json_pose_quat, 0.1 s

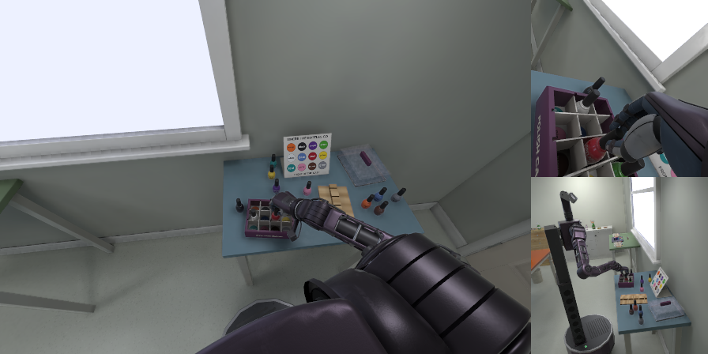R 392 -222 89, 23 5 -97, 94 26 23, 10, tips 13 28 105, 20 51 105, 6 50 105, -9 36 48, -19 35 44. Base. Camera 116 -37 719, 54 -27 -80, -46 -89 0
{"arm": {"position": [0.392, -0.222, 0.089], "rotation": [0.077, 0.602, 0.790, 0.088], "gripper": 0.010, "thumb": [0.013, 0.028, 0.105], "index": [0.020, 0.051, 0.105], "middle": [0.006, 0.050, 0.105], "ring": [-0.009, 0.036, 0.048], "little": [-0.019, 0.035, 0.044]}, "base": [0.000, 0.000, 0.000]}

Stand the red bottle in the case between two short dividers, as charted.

{"arm": {"position": [0.392, -0.222, 0.077], "gripper": 0.000, "thumb": [0.013, 0.034, 0.103], "index": [0.020, 0.049, 0.105], "middle": [0.005, 0.047, 0.104], "ring": [-0.009, 0.035, 0.049], "little": [-0.018, 0.034, 0.045]}}
